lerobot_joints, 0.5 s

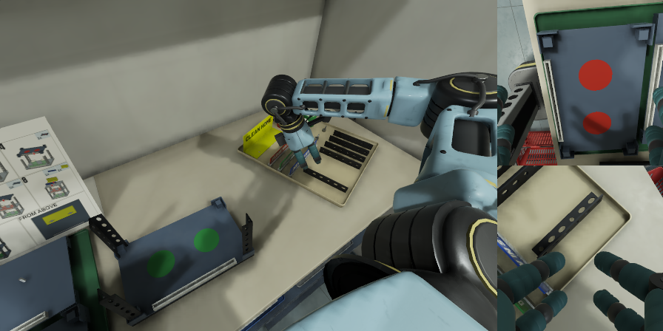R joints 116 80 -126 109 -103 103 59, 367 -472 998, -24 -39 -89, -85 52 1, 22, tips 19 -20 131, 19 19 131, -19 19 131, -19 -19 131. L joints 97 101 -88 124 -81 97 14, 333 398 1057, -1 -8 -100, 99 -17 0, 112, tips 19 66 131, 19 -66 131, -19 -66 131, -19 66 131. Torso joints 745. Base. Head -39 46. Camera 115 -51 1446, 54 -44 -72, -63 -78 0
{"right_j1.pos": 116.1, "right_j2.pos": 79.6, "right_j3.pos": -125.5, "right_j4.pos": 109.3, "right_j5.pos": -102.6, "right_j6.pos": 103.1, "right_j7.pos": 59.1, "right_grip.pos": 20, "right_thumb_x.pos": 18.6, "right_thumb_y.pos": -19.5, "right_thumb_z.pos": 131.3, "right_index_x.pos": 18.6, "right_index_y.pos": 19.1, "right_index_z.pos": 131.0, "right_middle_x.pos": -18.6, "right_middle_y.pos": 19.2, "right_middle_z.pos": 131.0, "right_ring_x.pos": -18.6, "right_ring_y.pos": -19.3, "right_ring_z.pos": 131.0, "left_j1.pos": 96.9, "left_j2.pos": 100.7, "left_j3.pos": -87.8, "left_j4.pos": 124.0, "left_j5.pos": -81.2, "left_j6.pos": 96.9, "left_j7.pos": 14.2, "left_grip.pos": 100, "left_thumb_x.pos": 18.6, "left_thumb_y.pos": 66.1, "left_thumb_z.pos": 131.0, "left_index_x.pos": 18.6, "left_index_y.pos": -66.1, "left_index_z.pos": 131.0, "left_middle_x.pos": -18.6, "left_middle_y.pos": -66.1, "left_middle_z.pos": 131.0, "left_ring_x.pos": -18.6, "left_ring_y.pos": 66.1, "left_ring_z.pos": 131.0, "t1.pos": 744.7, "forward.pos": 0.0, "left.pos": 0.0, "turn_left.pos": 0.0, "pan.pos": -39.1, "tilt.pos": 46.0}

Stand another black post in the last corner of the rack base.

{"right_j1.pos": 104.7, "right_j2.pos": 69.6, "right_j3.pos": -127.3, "right_j4.pos": 80.0, "right_j5.pos": -90.8, "right_j6.pos": 108.4, "right_j7.pos": 75.3, "right_grip.pos": 21, "right_thumb_x.pos": 18.6, "right_thumb_y.pos": -19.8, "right_thumb_z.pos": 131.2, "right_index_x.pos": 18.6, "right_index_y.pos": 19.5, "right_index_z.pos": 131.0, "right_middle_x.pos": -18.6, "right_middle_y.pos": 18.5, "right_middle_z.pos": 131.2, "right_ring_x.pos": -18.6, "right_ring_y.pos": -19.5, "right_ring_z.pos": 130.8, "left_j1.pos": 96.9, "left_j2.pos": 100.7, "left_j3.pos": -87.8, "left_j4.pos": 124.0, "left_j5.pos": -81.2, "left_j6.pos": 96.9, "left_j7.pos": 14.2, "left_grip.pos": 100, "left_thumb_x.pos": 18.6, "left_thumb_y.pos": 66.1, "left_thumb_z.pos": 131.0, "left_index_x.pos": 18.6, "left_index_y.pos": -66.1, "left_index_z.pos": 131.0, "left_middle_x.pos": -18.6, "left_middle_y.pos": -66.1, "left_middle_z.pos": 131.0, "left_ring_x.pos": -18.6, "left_ring_y.pos": 66.2, "left_ring_z.pos": 131.0, "t1.pos": 744.7, "forward.pos": 0.0, "left.pos": 0.0, "turn_left.pos": 0.0, "pan.pos": -39.0, "tilt.pos": 46.1}
